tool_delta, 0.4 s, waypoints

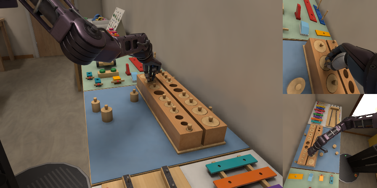R 35 341 822, 3 100 0, 56 -2 83, 4, tips 13 31 105, 20 48 106, 6 47 106, -9 36 47, -18 35 43. Base. Camera 423, 0 45 89, 100 1 0

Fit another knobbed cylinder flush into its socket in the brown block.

R500500489500500499516t500489499i500512499m500512499r500500501l500500501 B500500500
